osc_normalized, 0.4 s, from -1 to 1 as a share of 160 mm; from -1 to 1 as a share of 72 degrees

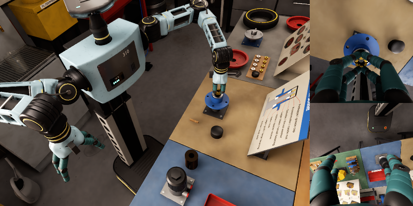R 316 -353 395, 0 0 -100, 0 100 0, 112, tips 19 -66 131, 19 66 131, -19 66 131, -19 -66 131. L 396 327 150, 0 0 -100, 53 -85 0, 0, tips 19 6 130, 19 -8 131, -19 -4 130, -19 4 130. Base. Camera 736 -374 951, -51 42 -75, 74 66 -13

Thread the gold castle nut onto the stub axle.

[-0.002, 0.000, 0.000, 0.000, 0.000, 0.000, -1.00, 0.000, 0.000, 0.000, 0.000, 0.000, 0.000, 0.000, 0.000, 0.000, 0.000, 0.000, 0.000, 0.000, 0.002, -0.002, 0.002, 0.000, -0.701, 0.99, 0.000, 0.000, 0.000, 0.000, 0.000, 0.000, 0.000, 0.000, 0.000, 0.000, 0.000, 0.000, 0.000, 0.000, 0.000]
